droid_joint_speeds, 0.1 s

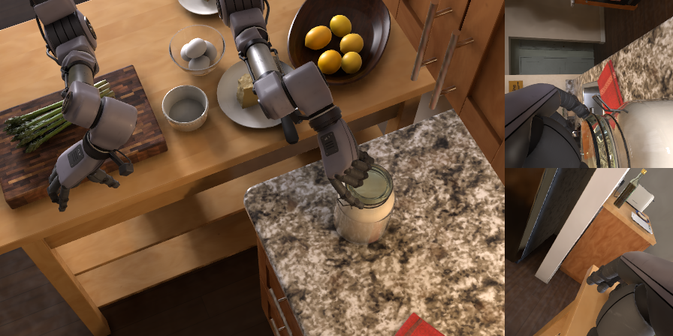R joints 36 -12 84 129 111 -112, 591 -193 1029, 1 0 -100, 10 -99 0, 96, tips 15 -12 123, 26 105 124, 5 106 125, -16 106 122, -40 102 103. L joints 42 -1 65 -21 -48 -37, 755 347 1098, 38 66 -65, -89 45 -7, 57, tips 15 2 125, 25 -96 125, 5 -45 63, -12 -43 55, -28 -40 51. Torso joints 563. Base. Camera 1344 2 2389, -46 10 -88, 26 96 -3

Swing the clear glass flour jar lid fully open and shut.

[0.00, 0.00, 0.00, 0.00, 0.00, 0.00, 0.00, 0.000, 0.000, 0.000, 0.000, 0.000, 0.000, 0.000, 0.000, 0.000, 0.000, 0.000, 0.000, 0.000, 0.000, 0.000, -0.01, 0.02, 0.02, 0.03, 0.02, -0.01, 0.54, 0.010, 0.104, -0.011, 0.008, -0.139, -0.003, 0.000, 0.000, 0.000, 0.000, 0.000, 0.000, 0.000, 0.000, 0.000, 0.000, 0.000, 0.000, 0.00]
